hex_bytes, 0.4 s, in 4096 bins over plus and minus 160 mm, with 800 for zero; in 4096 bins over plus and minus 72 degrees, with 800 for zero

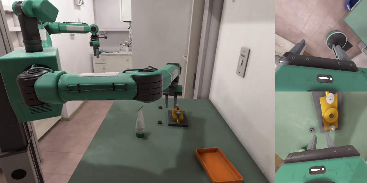R 184 424 877, 0 100 -1, 99 -1 -16, 33. L -343 227 1434, 0 100 0, 38 0 -92, 110. Base. Camera 1546, 0 36 93, 100 1 0

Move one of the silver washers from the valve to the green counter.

84EA1384E80A7FE7ECB458047FF801800800800000800800800
